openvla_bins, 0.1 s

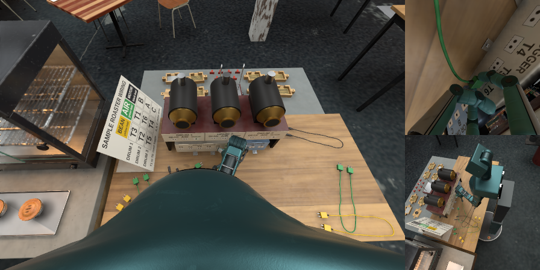R 130 96 876, -2 -6 100, -4 -100 -6, 30, tips 0 29 106, 18 11 150, -17 10 150. Base. Head -3 60. Camera 852, 0 -50 -87

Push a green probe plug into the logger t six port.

128 126 129 128 128 128 27 128 128 128 128 128 128 128 128 128 128 128 128 128 128
